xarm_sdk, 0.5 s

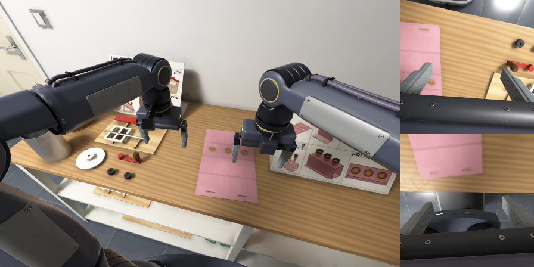R 365 -95 1047, 0 0 -100, 0 -100 0, 110. L 410 176 1032, 0 0 -100, 0 100 0, 110. Base. Head 9 45. Camera 53 12 1437, 70 11 -70, 15 -99 0
right.set_servo_cartesian([365.1, -94.6, 1047.4, 180.0, 0.1, 0.0])
right.set_gripper_position(850)
left.set_servo_cartesian([409.6, 175.7, 1031.7, -180.0, -0.1, -180.0])
left.set_gripper_position(850)
base.move(0.0, 0.0, 0.0)
head.move(8.6, 44.6)

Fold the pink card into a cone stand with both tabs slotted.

right.set_servo_cartesian([400.5, -91.1, 1022.2, 180.0, 0.2, 0.0])
right.set_gripper_position(476)
left.set_servo_cartesian([382.3, 118.8, 1018.5, -179.6, -17.9, -158.9])
left.set_gripper_position(488)
base.move(-0.1, -0.1, 0.0)
